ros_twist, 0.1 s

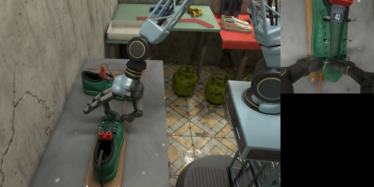R 621 129 76, 29 33 -90, 96 -6 29, 18, tips 0 -23 158, 30 115 165, 0 18 160, -30 116 164. Camera 481 700 701, 7 -75 -65, -99 -10 1

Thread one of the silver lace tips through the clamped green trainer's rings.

twist: {linear: {x: -0.001, y: -0.021, z: -0.008}, angular: {x: 0.00, y: 0.00, z: 0.00}}
gripper: {position: 0.015}
thumb: {thumb_x: 0.000, thumb_y: 0.017, thumb_z: -0.001}
index: {index_x: 0.000, index_y: 0.008, index_z: -0.009}
middle: {middle_x: 0.000, middle_y: 0.000, middle_z: 0.000}
ring: {ring_x: 0.000, ring_y: 0.000, ring_z: 0.000}
